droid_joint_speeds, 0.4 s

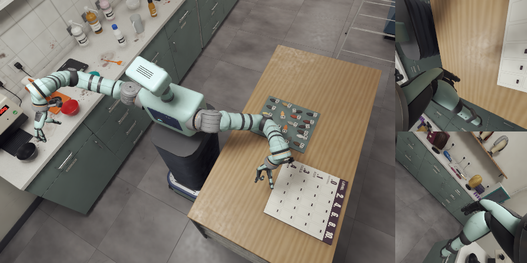R joints 106 92 -55 98 135 -116 73, 441 -345 1338, 0 0 -100, 100 0 0, 81, tips 13 -10 103, 18 89 104, 3 90 105. L joints -41 45 78 119 147 -128 -95, 155 571 1069, 71 32 -62, 16 79 59, 60, tips 13 11 103, 13 -88 104, 5 -37 62. Torso joints 284. Base. Camera 553 593 2213, -39 -33 -86, -48 87 -12

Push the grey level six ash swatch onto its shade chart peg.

[0.01, 0.00, 0.00, -0.01, 0.01, -0.01, 0.00, 0.00, 0.000, 0.000, 0.000, 0.000, 0.000, 0.000, 0.000, 0.000, 0.000, -0.23, -0.51, 0.35, -0.41, -0.10, 0.04, 1.39, 0.25, 0.000, 0.000, 0.000, 0.000, 0.000, 0.000, 0.000, 0.000, 0.000, -0.003, 0.000, 0.000, 0.000]
